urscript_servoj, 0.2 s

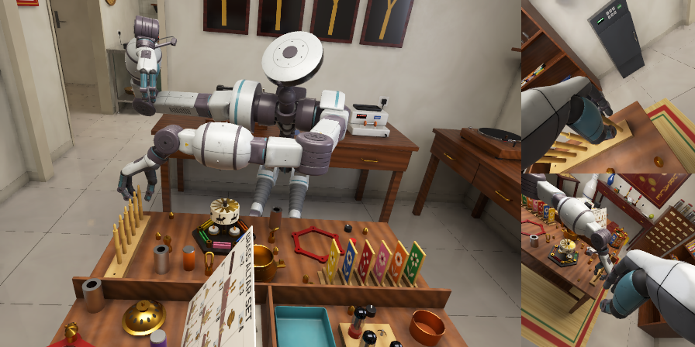R joints 12 80 81 124 108 -103 13, 422 -477 1154, 0 0 -100, 94 34 0, 24, tips 21 35 153, 30 80 155, 6 81 154. L joints 128 -4 -90 81 85 -54 11, 664 -407 871, 0 1 -100, -25 97 1, 24, tips 21 -36 154, 30 -80 154, 6 -81 155. Torso joints 268. Base. Camera 1547 155 1475, -88 -15 -44, -21 97 8
servoj([0.2008, 1.4036, 1.4056, 2.1709, 1.8869, -1.8024, 0.2335]) # right
rq_move(203) # right
set_thumb([0.021, 0.035, 0.153]) # right
set_index([0.030, 0.080, 0.155]) # right
set_middle([0.006, 0.081, 0.154]) # right
servoj([2.2391, -0.0634, -1.5627, 1.4093, 1.4825, -0.9503, 0.1907]) # left
rq_move(203) # left
set_thumb([0.021, -0.036, 0.154]) # left
set_index([0.030, -0.080, 0.154]) # left
set_middle([0.006, -0.081, 0.155]) # left
set_torso([0.268])
set_base([0.000, 0.000, 0.0000])

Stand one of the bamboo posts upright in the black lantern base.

set_thumb([0.022, 0.035, 0.153]) # right
set_index([0.030, 0.080, 0.154]) # right
servoj([2.2388, -0.0631, -1.5630, 1.4104, 1.4820, -0.9500, 0.1915]) # left
rq_move(212) # left
set_thumb([0.021, -0.040, 0.154]) # left
set_index([0.031, -0.077, 0.154]) # left
set_middle([0.006, -0.078, 0.155]) # left
